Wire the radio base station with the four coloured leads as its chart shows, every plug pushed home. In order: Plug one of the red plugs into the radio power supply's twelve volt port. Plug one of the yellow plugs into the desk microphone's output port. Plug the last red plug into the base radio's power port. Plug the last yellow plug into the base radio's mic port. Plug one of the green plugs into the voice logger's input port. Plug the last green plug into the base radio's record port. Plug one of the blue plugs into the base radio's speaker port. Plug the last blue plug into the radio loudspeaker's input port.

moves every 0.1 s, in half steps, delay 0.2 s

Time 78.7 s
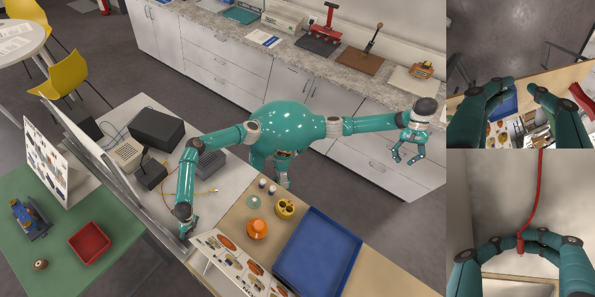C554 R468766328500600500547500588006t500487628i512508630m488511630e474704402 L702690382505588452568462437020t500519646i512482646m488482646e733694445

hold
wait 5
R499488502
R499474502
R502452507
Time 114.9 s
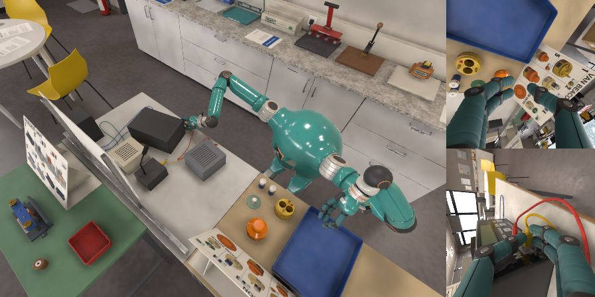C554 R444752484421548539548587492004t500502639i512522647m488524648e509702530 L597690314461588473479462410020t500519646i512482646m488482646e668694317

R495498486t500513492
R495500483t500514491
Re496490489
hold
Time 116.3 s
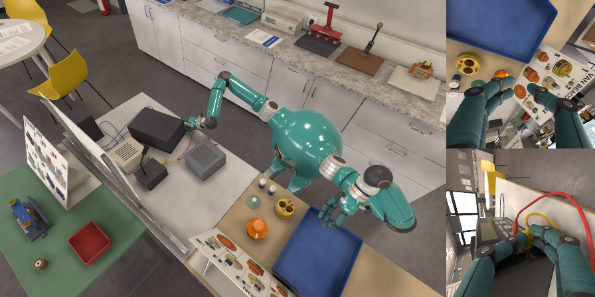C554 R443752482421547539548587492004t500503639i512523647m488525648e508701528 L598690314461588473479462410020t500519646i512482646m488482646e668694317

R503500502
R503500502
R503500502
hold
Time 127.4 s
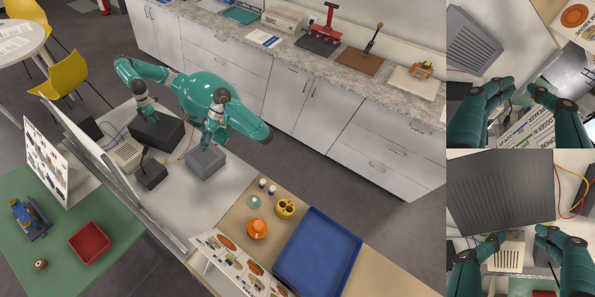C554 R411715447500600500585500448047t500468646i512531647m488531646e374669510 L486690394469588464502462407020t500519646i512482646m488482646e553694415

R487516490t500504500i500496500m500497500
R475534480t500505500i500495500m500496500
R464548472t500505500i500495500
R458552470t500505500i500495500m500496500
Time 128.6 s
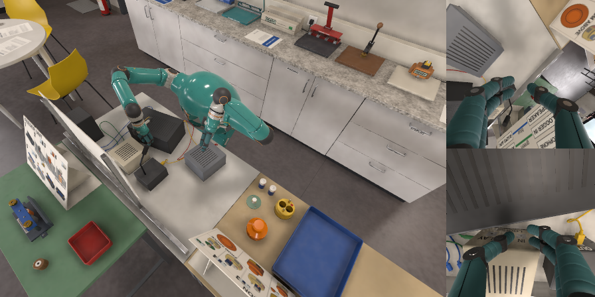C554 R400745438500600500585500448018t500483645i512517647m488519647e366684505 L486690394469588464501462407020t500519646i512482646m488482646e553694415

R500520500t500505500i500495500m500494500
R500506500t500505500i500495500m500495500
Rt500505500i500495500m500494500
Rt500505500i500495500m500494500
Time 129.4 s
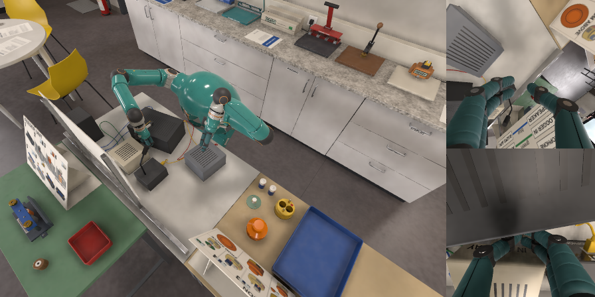C554 R399750437500600500584500446000t500494646i512506647m488507647e365686504 L486690394469588464501462407020t500519646i512482646m488482646e553694415

R488500483500510500500t500520489i500483492m500483492
R486500482499510502500t500519488i500484491m500484491
R482500478499512502500t500518489i500485492m500484491
R480500477500514500500i500485492
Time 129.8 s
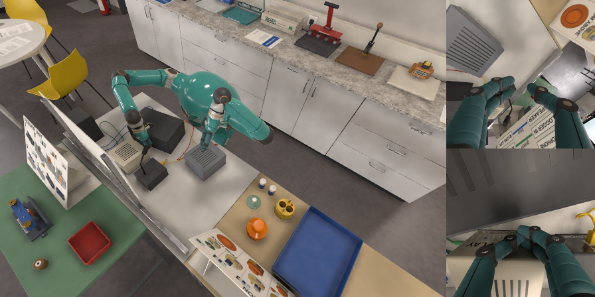C554 R398750435500600500581500441000t500500643i512503645m488504646e366687502 L486690394469588464502462407020t500519646i512482646m488482646e553694415

R477500477500514500500
R477498477497512500500
R478498480497512500500t500516490
R483500486499510502500
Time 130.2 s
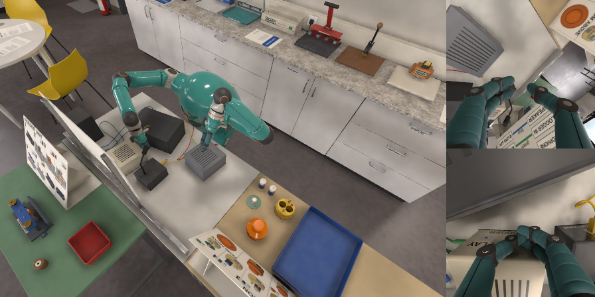C554 R396750431500600500576500435000t500500643i512503645m488505646e368688500 L486690394469588464502462407020t500519646i512482646m488482646e553694415

Re504494501
hold
hold
R495486503m500484492
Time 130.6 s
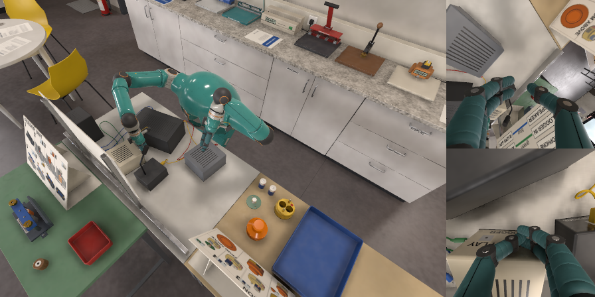C554 R395750429500600500574500433000t500500642i512503645m488505646e369688499 L486690394469588464502462407020t500519646i512482646m488482646e553694414

R500470510t500510494i500490495m500489495
R504452511500500500500t500498500i500500499m500498499
R507442511500496500500t500490502i500506501m500505501
R501428508500490500500t500490502i500506501m500506501e510468513
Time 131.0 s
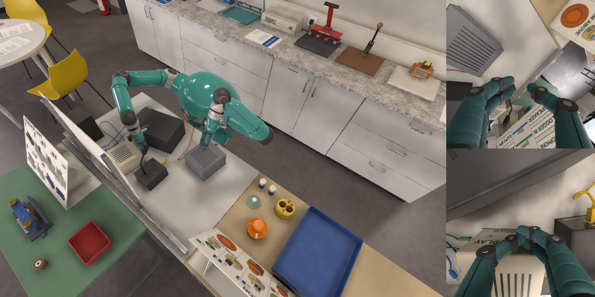C554 R395744431500600500574500432000t500499643i512504645m488504645e369685501 L485690394469588464501462407020t500519646i512482646m488482646e553694414

R489418507500484500500e513466513
R472436506500470500500i500503501
R458468505500454500500
R449490503500444500500
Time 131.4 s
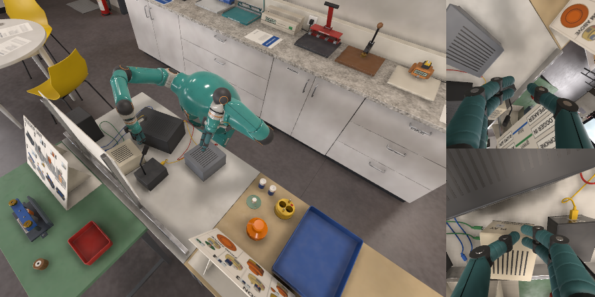C554 R393729433500600500582500443003t500489645i512509646m488509646e370680503 L486690394469588464501462407020t500519646i512482646m488482646e553694415

R448502505500440500500
R445508505500440500500e476518514
R442512506498440499500e476516514
R439514506500438500500e477520513
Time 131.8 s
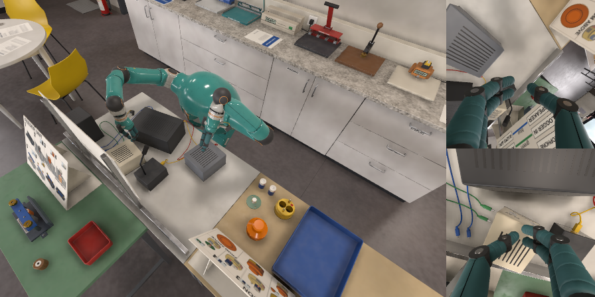C554 R382729434500600500598500482004t500489645i512510647m488510647e365683506 L486690394469588464501462407020t500519646i512482646m488482646e553694415

R437516506499438502500e477522510
R432518505500440500500e480522510
R429518506500440500500e481524508
R431520504500440500500e484524508
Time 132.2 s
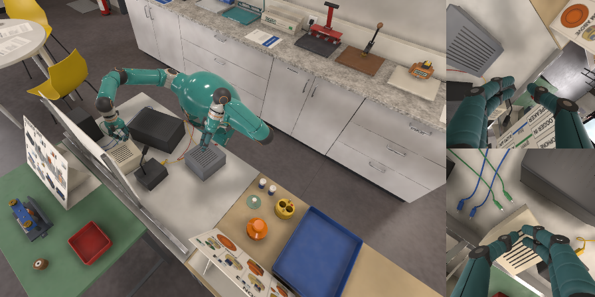C554 R368732435501600500596499527004t500489645i512510647m488510647e361688508 L486690394469588464501462407020t500519646i512482646m488482646e553694415

R436520503499440502500e486520505
R449524501499444504500e490516503
R463526499499452504500
R478532498499470502500
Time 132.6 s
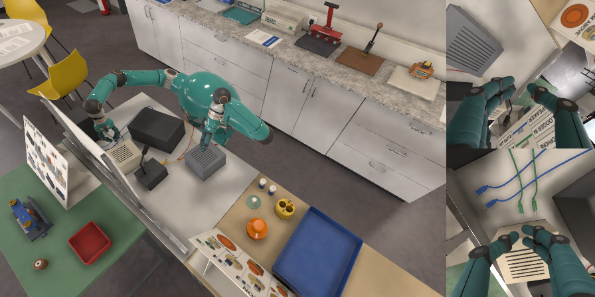C554 R355737436501600500576500565004t500489645i512510647m488510647e358692509 L486690394469588464502462407020t500519646i512482646m488482646e553694415

R490534500
R497522500
R500506500
hold
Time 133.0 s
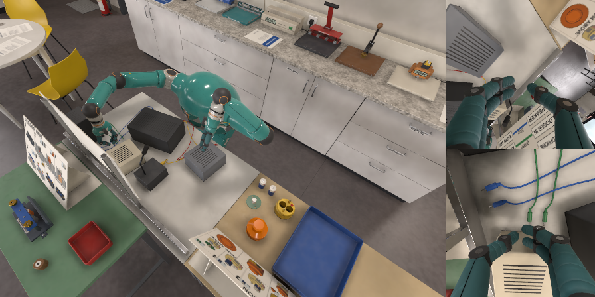C554 R352743436500600500567500574004t500489645i512510647m488510647e356696510 L486690394469588464501462407020t500519646i512482646m488482646e553694415

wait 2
Rt500491504i500509503m500509503
Rt500473507i500530506m500529506
Rt500452504i500544505m500541504
Rt500447497i500546499m500551498
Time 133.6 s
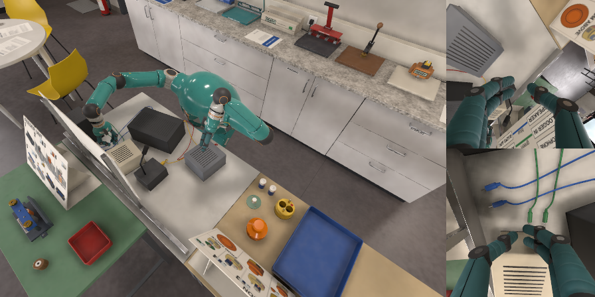C554 R352743436500600499567500574025t500479649i512520650m488520650e356696510 L486690394469588464501462407020t500519646i512482646m488482646e553694415

Rt500465494i500538493m500540494
Rt500480494i500523494
Rt500491497
Rm500503499
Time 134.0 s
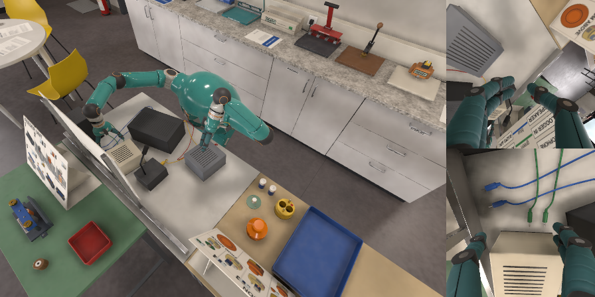C554 R352743436500600499567500574125t500428647i512570648m488571648e356696510 L486690394469588464501462407020t500519646i512482646m488482646e553694415

Rt500504500i500497500m500497500
Rt500513500i500489500m500488500
hold
Rt500510499i500490499m500490499
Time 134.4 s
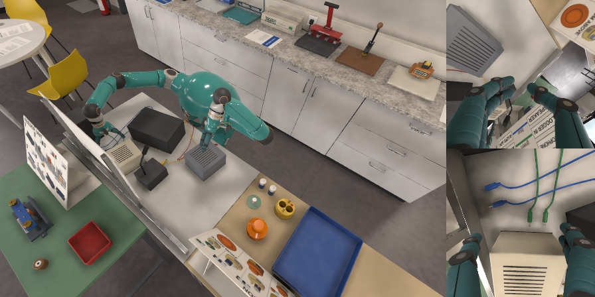C554 R352743436500600499567500574121t500430646i512568648m488568647e356696510 L486690394469588464502462407020t500519646i512482646m488482646e553694415

Rt500507499i500490499m500490499
Rt500506500i500490500m500489500
Rt500506500i500489500m500488500
Rt500507500i500488498m500488497
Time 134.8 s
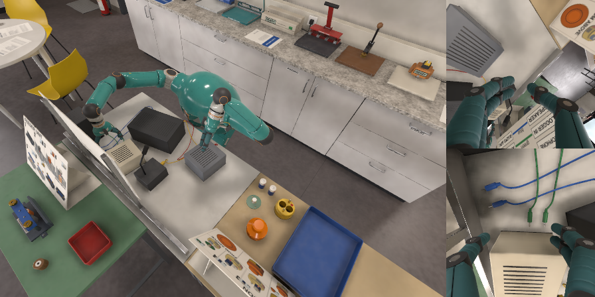C554 R352743436500600499567500574096t500441645i512555647m488554646e356696510 L486690394469588464502462407020t500519646i512482646m488482646e553694415

Rt500508500i500489495m500488493
Rt500508500i500488488m500487486
Rt500508498i500494493m500495493
Rt500509495i500496493m500496493
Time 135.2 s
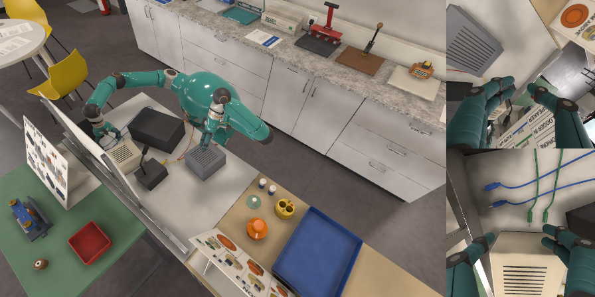C554 R352743436500600499567500574071t500450646i512539641m488537639e356696510 L486690394469588464502462407020t500519646i512482646m488482646e553694415

Rt500509491i500497494
Rt500508490i500497495m500498497
hold
Rt500503495
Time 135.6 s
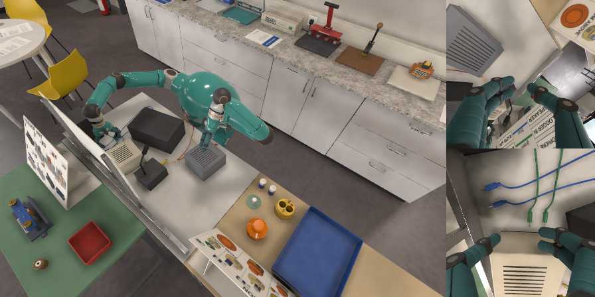C554 R352743436500600499567500574054t500462637i512533632m488533632e356696510 L486690394469588464502462407020t500519646i512482646m488482646e553694415

Rt500502498i500499500m500499500
Rt500501503i500498500m500498500
Rt500499502i500500501m500500499
Rt500500499i500501500m500500499
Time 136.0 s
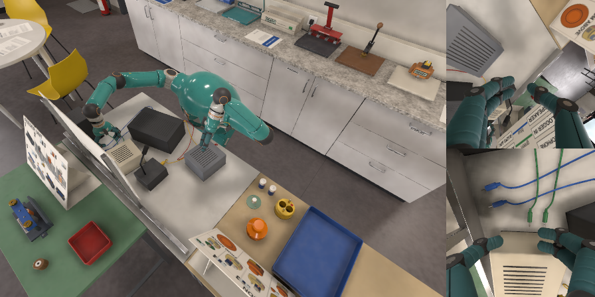C554 R352743436500600499567500574050t500465633i512532632m488532632e356696510 L486690394469588464502462407020t500519646i512482646m488482646e553694415

R500502500t500501496i500501500m500501500
R499518504500502500500
R500538510502504501500
R499550514502506501500
R497552513500506500500
